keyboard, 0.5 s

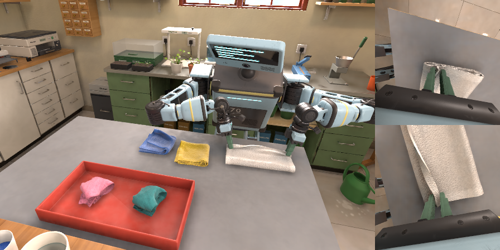R 225 644 919, 29 93 -24, -24 -17 -96, 13. L 486 642 869, -13 99 -2, -22 -5 -98, 13. Base. Camera 1476, 1 50 86, 100 -2 0

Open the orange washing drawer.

R> a1 r23 w3 i2 l1 z20 L> r23 w2 i3 l1 z21
